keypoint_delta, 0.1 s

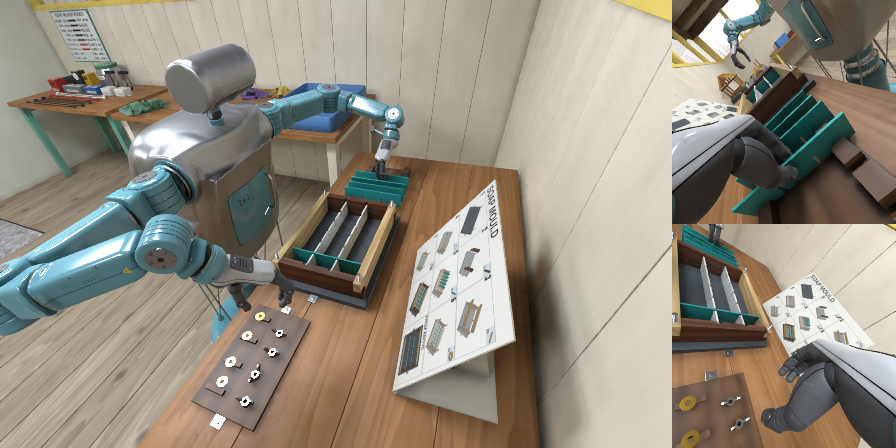R -174 488 377, 0 100 0, 97 0 22, 52, tips 15 13 124, 21 80 125, 4 80 125. L 131 614 1040, -3 100 -8, 37 9 92, 1, tips 15 -37 125, 21 -53 126, 4 -54 126. Base. Camera 660, -4 63 78, 100 7 0

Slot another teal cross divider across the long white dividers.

R500500500496500499504500501t500500500i500500500m500500500 L500500500498499496502500504t501487495i499506496m500503497 B500500500
